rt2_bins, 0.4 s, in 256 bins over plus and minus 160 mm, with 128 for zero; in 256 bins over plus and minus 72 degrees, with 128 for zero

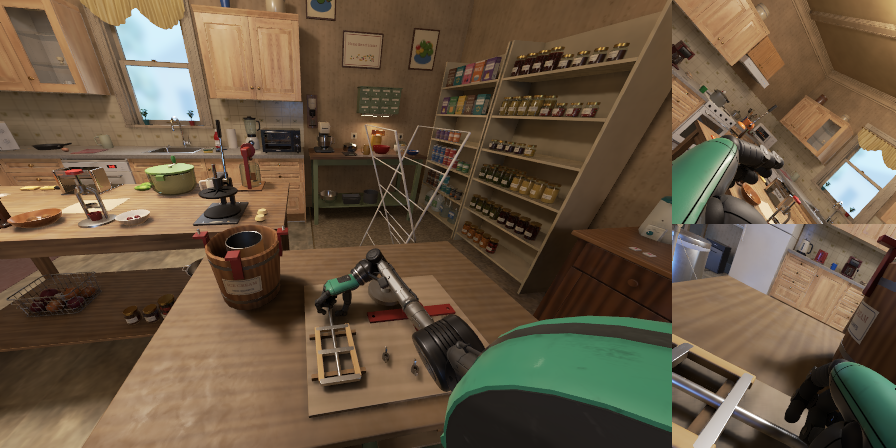R 490 -363 818, -9 38 -92, 43 84 31, 15, tips 17 26 106, 18 68 108, 6 44 74, -10 40 66, -21 39 59. L 531 252 1245, 83 -54 9, -51 -82 -25, 96, tips 15 12 123, 21 -106 124, 4 -106 125, -13 -107 122, -28 -104 102. Base. Head -36 23. Camera 98 -83 1371, 71 -54 -45, -59 -81 3

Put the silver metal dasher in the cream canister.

0 128 128 128 128 128 128 238 128 132 128 128 122 129 128 128 128 128 128 128 128 128 128 128 128 128 128 128 128 0 128 128 128 128 128 128 128 128 128 128 128 128 128 128 128 128 128 128 128 128
